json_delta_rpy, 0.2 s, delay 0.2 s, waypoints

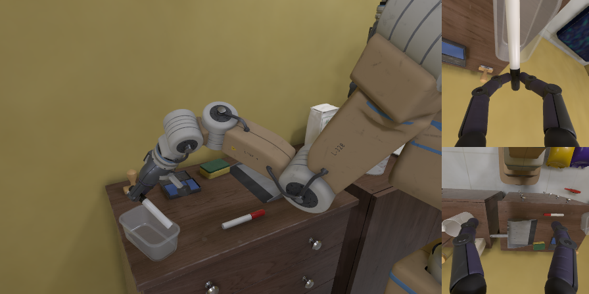R 305 -44 1173, 0 0 -100, 0 100 0, 126, tips 0 -74 146, 0 74 147. L 480 483 937, 51 30 -81, -55 83 -5, 10, tips 0 13 146, 0 -14 146. Camera -125 592 1333, 80 -43 -42, -47 -88 1

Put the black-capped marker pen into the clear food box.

{"right": {"position": {"x": 0.0, "y": -0.1, "z": 0.0}, "rotation": {"roll": 0.1, "pitch": 0.0, "yaw": 0.0}}, "left": {"position": {"x": 1.5, "y": -0.6, "z": -60.1}, "rotation": {"roll": -0.2, "pitch": 0.2, "yaw": -0.2}, "grip": 0.00, "thumb": {"thumb_x": 0.0, "thumb_y": -14.7, "thumb_z": -6.6}, "index": {"index_x": 0.0, "index_y": 22.3, "index_z": -10.5}}}
